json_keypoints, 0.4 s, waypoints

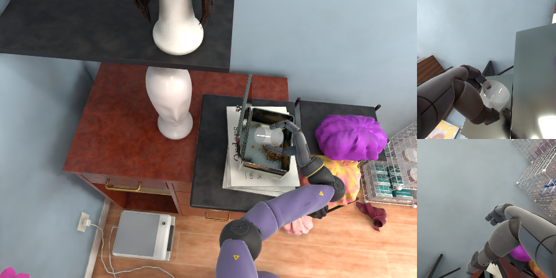R 494 -166 1123, 71 71 1, 70 -70 -11, 83, tips 17 -11 104, 26 92 107, 7 92 107. L 627 134 950, 30 91 -27, -78 8 -62, 43, tips 15 -8 105, 26 -67 106, 7 -66 106. Camera 273 307 1601, 45 1 -89, 9 -100 3
{"right": {"points": [408.5, -250.2, 1121.3, 457.6, -129.5, 1128.1, 529.6, -201.7, 1117.2], "thumb": [16.7, -10.8, 104.2], "index": [26.3, 91.8, 106.6], "middle": [7.2, 91.8, 106.6]}, "left": {"points": [590.2, 24.1, 982.9, 601.9, 136.1, 930.9, 651.1, 131.4, 970.0], "thumb": [14.7, -7.8, 105.4], "index": [26.3, -66.5, 106.3], "middle": [7.2, -66.5, 106.3]}}

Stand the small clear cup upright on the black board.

{"right": {"points": [408.5, -250.1, 1121.4, 457.5, -129.3, 1128.1, 529.5, -201.6, 1117.3]}, "left": {"points": [534.7, 54.6, 1020.8, 576.6, 133.4, 937.1, 607.5, 140.8, 973.5], "thumb": [17.0, -23.5, 103.8], "index": [26.3, -56.7, 104.3], "middle": [7.2, -60.6, 105.3]}}
